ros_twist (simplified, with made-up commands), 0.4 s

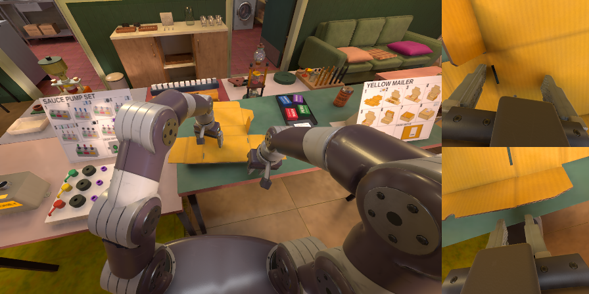R 357 -134 50, 22 12 -97, 0 -99 -12, 30. L 532 37 17, 16 -6 -99, -36 -93 0, 89. Base. Head 0 49. Camera 31 -17 558, 65 1 -76, 0 -100 -1

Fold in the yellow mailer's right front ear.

right_twist: {linear: {x: 0.039, y: -0.138, z: -0.042}, angular: {x: -0.12, y: -0.08, z: 0.05}}
right_gripper: {position: 0.094}
left_twist: {linear: {x: 0.003, y: 0.000, z: 0.000}, angular: {x: 0.00, y: 0.00, z: 0.00}}
left_gripper: {position: 0.089}
cmd_vel: {linear: {x: 0.000, y: 0.000}, angular: {z: 0.000}}
head: {pan: 0.00, tilt: 0.00}
